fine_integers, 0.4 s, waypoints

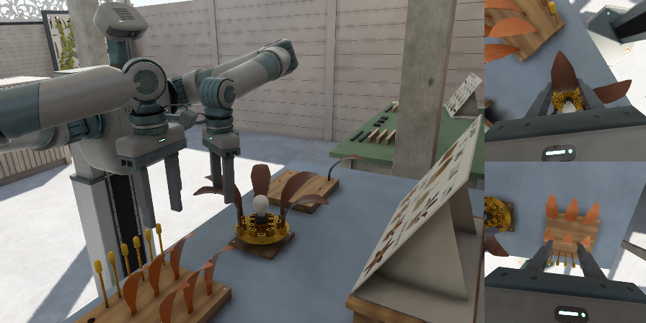R 535 -335 246, 0 0 -100, 0 -100 0, 62. L 499 -96 179, -1 -2 -100, -87 49 0, 61. Base. Camera 1031 -770 578, -53 77 -34, 83 55 -5
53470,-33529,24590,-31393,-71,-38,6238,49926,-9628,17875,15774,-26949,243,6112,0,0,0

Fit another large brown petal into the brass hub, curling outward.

53474,-33510,24595,-31398,-71,-39,6238,49932,-9641,16737,15769,-26952,245,5112,-17,1,1
